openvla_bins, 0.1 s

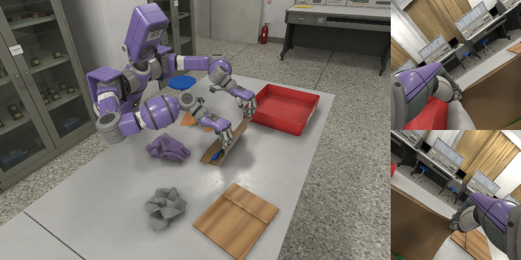R 121 49 961, 33 86 40, 79 -1 -62, 0, tips 16 39 125, 22 50 126, 6 49 125, -12 47 122. L 240 -71 1119, 32 86 39, -78 1 62, 0, tips 16 -38 126, 21 -51 126, 6 -49 125, -12 -47 122. Base. Camera 1543, -4 -81 -59

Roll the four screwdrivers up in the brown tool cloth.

123 126 130 127 129 127 0 128 128 128 128 128 128 128 128 128 128 128 128 122 126 130 127 129 126 0 128 128 128 128 128 128 128 128 128 128 128 128 128 128 128
